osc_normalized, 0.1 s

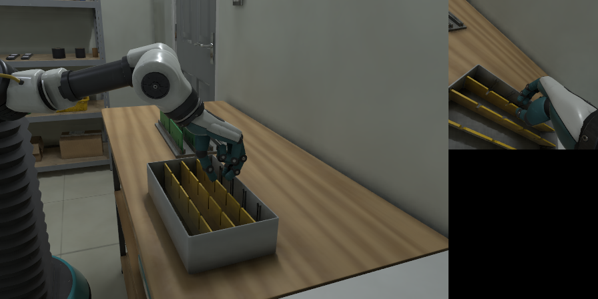R 561 -595 85, 5 -4 -100, 100 0 5, 14, tips 15 33 124, 24 62 126, 7 62 125, -10 41 59, -22 41 53. Base. Camera 329 -1184 375, 35 87 -35, 93 -37 2

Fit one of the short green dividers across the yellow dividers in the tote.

[0.013, 0.132, 0.013, 0.005, 0.003, -0.001, 0.70, 0.000, 0.000, 0.000, 0.000, 0.000, 0.000, 0.000, 0.000, 0.000, 0.001, -0.009, -0.001, 0.000, 0.000, 0.000, 0.000, 0.000, 0.000]
